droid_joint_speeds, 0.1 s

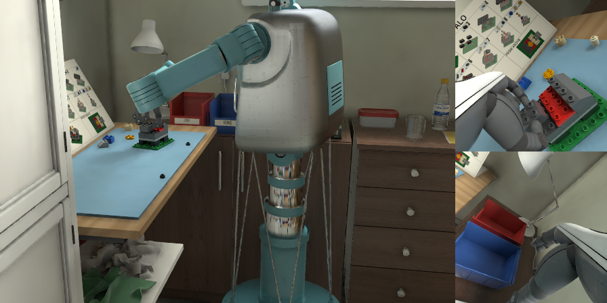R joints -9 59 65 131 81 -109 13, 300 -468 284, 0 0 -100, 100 0 0, 96, tips 15 -12 123, 21 106 124, 4 106 125. L joints 63 46 -78 127 29 -86 79, 444 161 74, 0 0 -100, -100 -3 0, 16, tips 17 -25 106, 17 -68 107, 6 -45 63. Torso joints 334. Base. Camera -590 1696 557, 41 -86 -29, -90 -43 0

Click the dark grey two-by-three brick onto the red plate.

[0.00, 0.00, 0.00, 0.00, 0.00, 0.00, 0.00, 0.00, 0.000, 0.000, 0.000, 0.000, 0.000, 0.000, 0.000, 0.000, 0.000, -0.04, -0.07, -0.03, -0.04, -0.07, -0.01, 0.03, 0.99, 0.000, 0.000, 0.000, 0.000, 0.000, 0.000, 0.000, 0.000, 0.000, 0.000, 0.000, 0.000, 0.00]
